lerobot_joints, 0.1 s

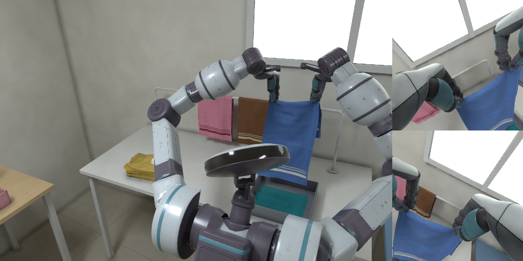R joints 141 34 -54 92 71 -100 51, 776 -106 1338, 14 16 -98, 99 5 15, 0, tips 21 50 153, 30 64 155, 6 63 154. L joints 154 37 -76 93 81 -88 58, 775 70 1320, 14 -16 -98, -99 4 -14, 0, tips 22 -46 154, 30 -64 155, 6 -63 155. Torso joints 292. Base. Camera -554 -242 1816, 78 43 -44, 46 -88 -4
{"right_j1.pos": 140.7, "right_j2.pos": 33.8, "right_j3.pos": -54.0, "right_j4.pos": 91.9, "right_j5.pos": 70.8, "right_j6.pos": -100.3, "right_j7.pos": 51.0, "right_grip.pos": 0, "right_thumb_x.pos": 21.1, "right_thumb_y.pos": 49.7, "right_thumb_z.pos": 153.4, "right_index_x.pos": 30.1, "right_index_y.pos": 64.0, "right_index_z.pos": 155.2, "right_middle_x.pos": 5.5, "right_middle_y.pos": 62.5, "right_middle_z.pos": 153.5, "left_j1.pos": 153.6, "left_j2.pos": 36.5, "left_j3.pos": -75.5, "left_j4.pos": 93.3, "left_j5.pos": 81.2, "left_j6.pos": -87.6, "left_j7.pos": 58.2, "left_grip.pos": 0, "left_thumb_x.pos": 22.1, "left_thumb_y.pos": -45.5, "left_thumb_z.pos": 154.2, "left_index_x.pos": 29.9, "left_index_y.pos": -64.3, "left_index_z.pos": 155.4, "left_middle_x.pos": 6.1, "left_middle_y.pos": -62.6, "left_middle_z.pos": 154.6, "t1.pos": 291.5, "forward.pos": 0.0, "left.pos": 0.0, "turn_left.pos": 0.0}

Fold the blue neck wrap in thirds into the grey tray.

{"right_j1.pos": 140.5, "right_j2.pos": 34.0, "right_j3.pos": -54.0, "right_j4.pos": 92.1, "right_j5.pos": 70.7, "right_j6.pos": -100.2, "right_j7.pos": 51.0, "right_grip.pos": 0, "right_thumb_x.pos": 22.6, "right_thumb_y.pos": 63.1, "right_thumb_z.pos": 148.6, "right_index_x.pos": 29.2, "right_index_y.pos": 52.6, "right_index_z.pos": 150.9, "right_middle_x.pos": 5.8, "right_middle_y.pos": 60.2, "right_middle_z.pos": 152.4, "left_j1.pos": 153.4, "left_j2.pos": 36.5, "left_j3.pos": -75.6, "left_j4.pos": 93.5, "left_j5.pos": 81.1, "left_j6.pos": -87.5, "left_j7.pos": 58.4, "left_grip.pos": 0, "left_thumb_x.pos": 23.1, "left_thumb_y.pos": -63.2, "left_thumb_z.pos": 148.3, "left_index_x.pos": 29.0, "left_index_y.pos": -51.4, "left_index_z.pos": 150.4, "left_middle_x.pos": 6.7, "left_middle_y.pos": -58.5, "left_middle_z.pos": 152.3, "t1.pos": 291.5, "forward.pos": 0.0, "left.pos": 0.1, "turn_left.pos": 0.0}
